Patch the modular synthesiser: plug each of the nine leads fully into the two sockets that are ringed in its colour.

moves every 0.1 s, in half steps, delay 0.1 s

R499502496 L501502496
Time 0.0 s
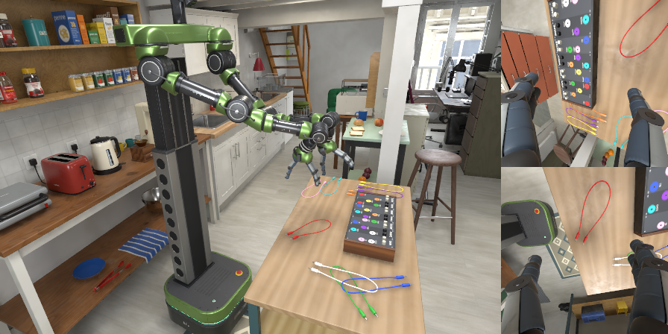C523 R552647557500600500585500447126t500425646i512574647m488574647e485566559 L597646580541588474426548547126t500575645i512426647m488426647e515593631

hold
hold
hold
R500504498 L502504498
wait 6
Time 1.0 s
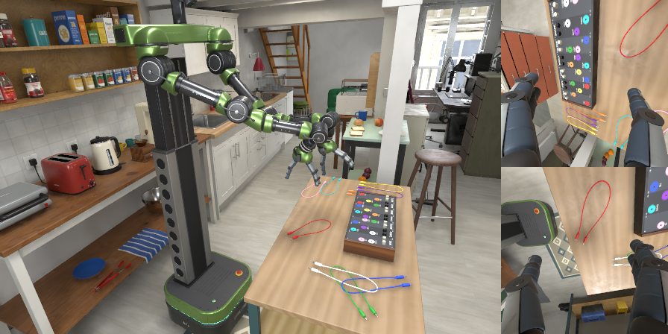C523 R552647557500600500584500447126t500425646i512574647m488574647e485566559 L597646580541588474426548547126t500575645i512426647m488426647e515593631

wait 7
R503502493502502498500t500501500i500499500m500499500 L501502496500498500500t500499500i500501500m500501500
R515504473502508489500t500509500i500491500m500491500 L503496493498486500500t500491500i500509500m500509500
R528506447502514479500t500512500i500488500m500488500 L505488493494474501500t500488500i500512500m500512500
R540504423502522469500t500511499i500489499m500489499 L506480491490462502500t500489500i500511500m500511500
R545502406503526463500t500510499i500490499m500490499 L506476491488456502500t500489500i500511500m500511500
R545496397502528459500t500511500i500489500m500489500 L504476491489452504500t500489500i500511500m500511500
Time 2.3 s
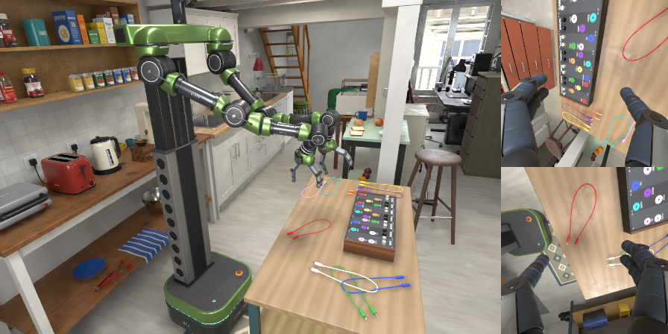C523 R557648547514599500578489438102t500440645i512559647m488559647e481572554 L598643580544587478419549531103t500561646i512441647m488441647e515593631

R542492392500528457500t500512500i500488500m500488500 L503476493489450506500t500489500i500511500m500511500
R536484391500530457500t500512500i500488499m500488499 L499476494489450508500t500489500i500511500m500511500
R529480388500530457500t500512495i500488494m500488494 L497476495490452510500t500489496i500511495m500511495
R522472386498530458500t500512489i500487488m500487488 L493478495490452512500t500489492i500511491m500511491
R516468383498530458500t500513485i500487486m500487486 L491478494490452512500t500487485i500513485m500513485
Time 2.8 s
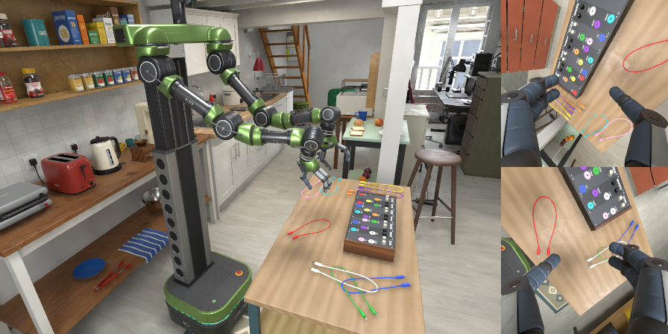C523 R565644526542591494557469424062t500459641i512538640m488538640e471582545 L598638579546588487411546497066t500542642i512460642m488460642e516592631

R509460382496530458500t500511489i500489490m500489490 L487478494491452514500t500488487i500512488m500512488
R501456382496528458500t500511494i500490495m500490495 L482478493491452516500t500489492i500511493m500511493
R491450383494528458500t500510498i500491499m500491499 L480476494491452518500t500490497i500510498m500510498
R483444383494530458500t500506500i500495500m500495500 L478476494492454520500t500489499i500506499m500506499
R475438385493530456500t500505500i500495500m500495500 L475476495494454520500t500495500i500505500m500505500
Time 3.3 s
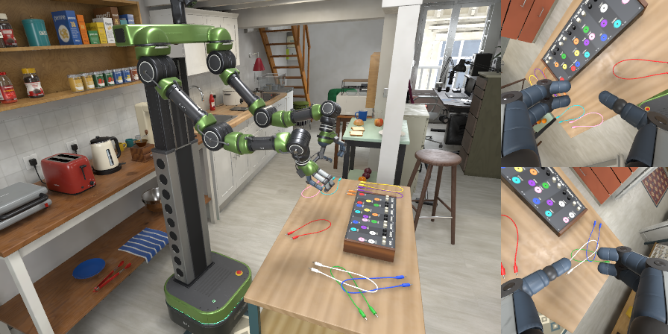C523 R565633502564574481529453416030t500476630i512523631m488523631e460590539 L594633579538592496413535464031t500524630i512476631m488476631e516592631

R467434386491530457500t500501500i500499500m500499500 L470476494494454522500t500495500i500505500m500505500
R458430390492530459500t500507497i500495498m500495498 L468476492494456524500t500495497i500505498m500505498
R450426394490530459500t500503500i500497500m500497500 L466474491495456525500t500498500i500503500m500503500
R441420398490528459500t500506497i500495498m500495498 L463472489495458527500t500495498i500504499m500504499
R436418403488528460500t500499501i500500501m500500501 L459472490496458529500t500501501i500499501m500499501
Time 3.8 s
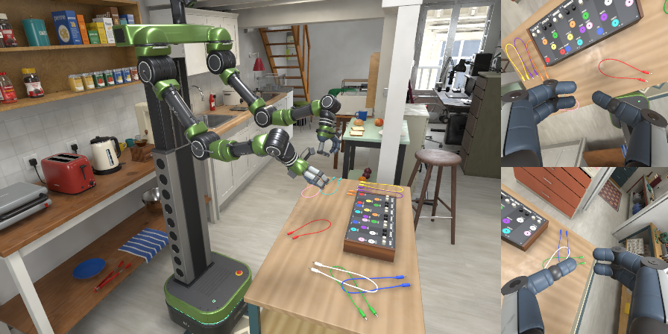C523 R557618480576552462496445417020t500481628i512518630m488518630e448599536 L587627578523597502424519437019t500518628i512482630m488482630e517592630

R427416410488528460500t500499501i500500501m500500501 L457470490496458531500i500499501m500499501
R422414417488526462500i500501501m500501501 L455468489496460531500
R416414425489526464500 L453466487498460533500
R413412430489526464500 L451466487498462533500
R408412439487524464500 L451464487501464535500
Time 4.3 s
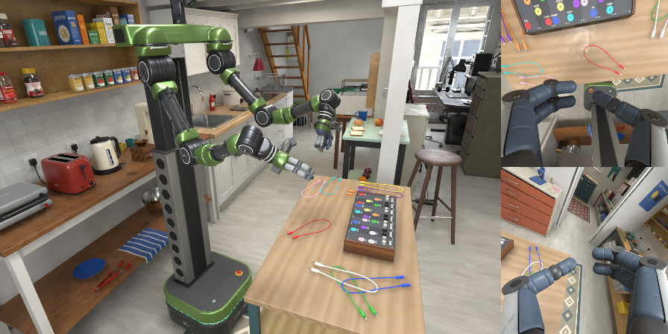C523 R541599464578527444467443425021t500481629i512518631m488518631e436605537 L577620577501600503443503418021t500519629i512481631m488481631e517591630

R405410443487524464500 L453466489500470533500
R401412452485524466500 L467476490500480522500
R398412459485524466500 L482488493
R396412468485522466500
R393412472486522468500 L499502496500498502500
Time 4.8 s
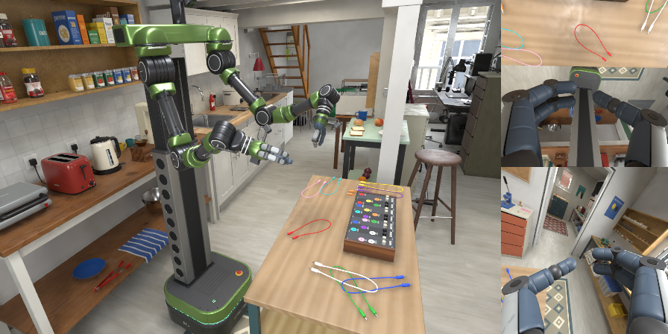C523 R520579454572503430442448438021t500481629i512518631m488518631e425610541 L570615575486599502455495411021t500519629i512481631m488481631e517591630

R392412481486522468500
R391412487486522470500
R391412495484520469500
R388414500484520471500
R387416508484520471500
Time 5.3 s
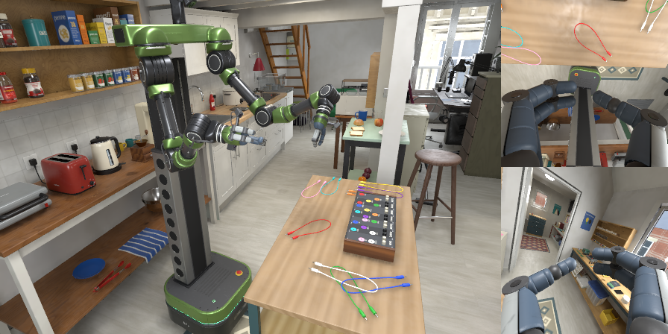C523 R498560452559481422424456452021t500481629i512518631m488518631e417614546 L570615575485599502455495411021t500519629i512481631m488481631e517591630

R389416514484520471500
R390418520484518471500
R391418526482518473500
R390420532482518473500
R393422537483516475500
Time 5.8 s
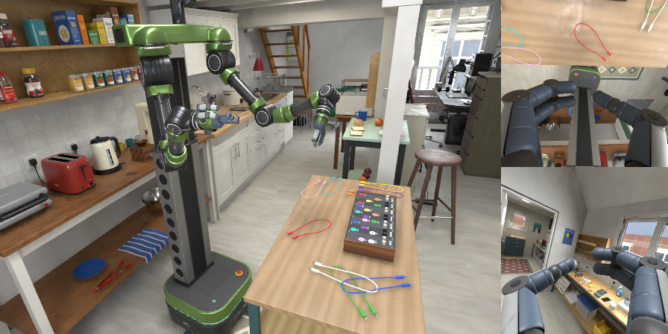C523 R474542457543462418411468467021t500481629i512518631m488518631e410616553 L570615576485599502455495411021t500519629i512481631m488481631e518591630

R402428540483516477500
R414438539486514478500
R442460526489510486500
R470480512
R490496500497502496500
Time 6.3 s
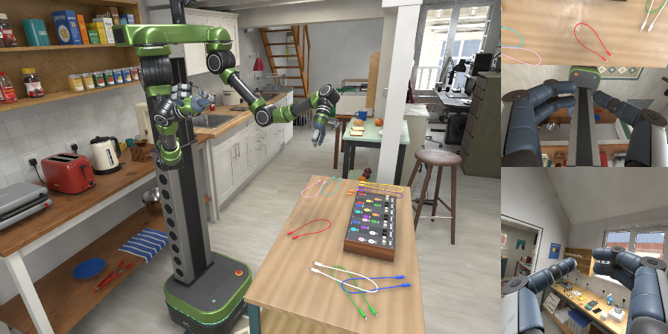C523 R458529465531450419405477477021t500481629i512518631m488518631e406618559 L570615576485599502455495411021t500519629i512481631m488481631e518591630

hold
hold
hold
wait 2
R503506493 L501506496
R502508491 L503506493
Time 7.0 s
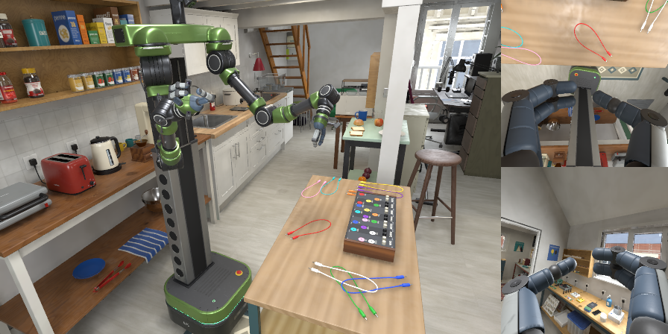C523 R458529465531449419405478478021t500481629i512518631m488518631e406618559 L570615576485599502455495411021t500519629i512481631m488481631e518591630

hold
hold
hold
hold
B501499500
B504494498
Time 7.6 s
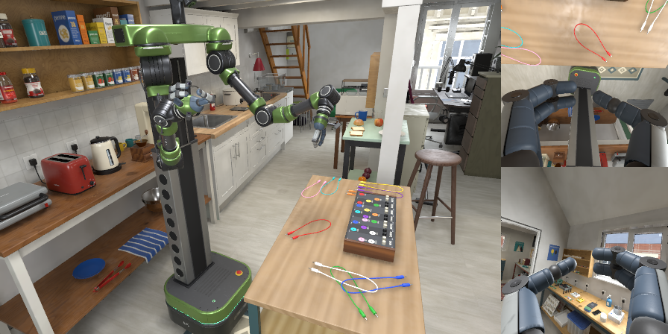C523 R458530465531449419405478478021t500481629i512518631m488518631e406618559 L570616575485599502455495411021t500519629i512481631m488481631e518591630

L501504496 B510484496
B518472493
B524462491
B529454489
B532448487
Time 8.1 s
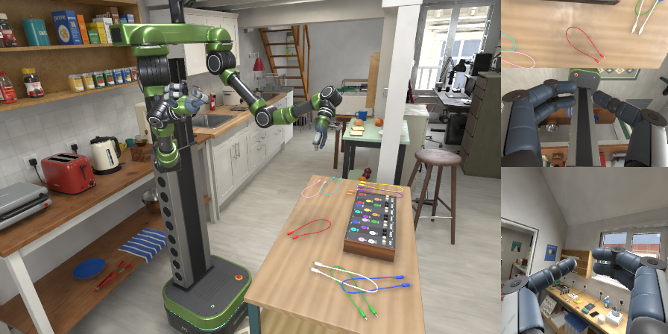C523 R455529449529449419405478480021t500481629i512518631m488518631e405618541 L569615558486599502454495411021t500519629i512481631m488481631e518590610

B535442485
B535443487
B536446487
B533452488
B527459490
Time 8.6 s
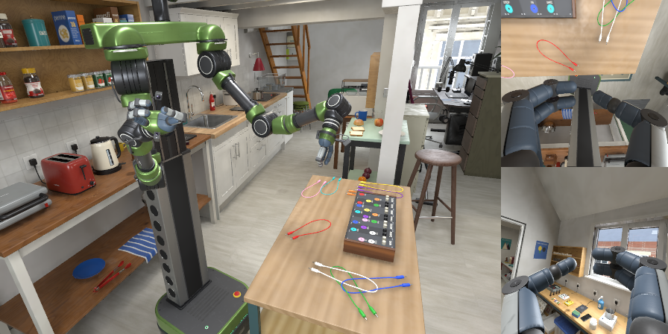C523 R445532409525450417404478484021t500481629i512518631m488518631e400618509 L565616512486599504449496414021t500519629i512481631m488481631e517591572

B520467493
B513477494
B507487497
hold
R514500504
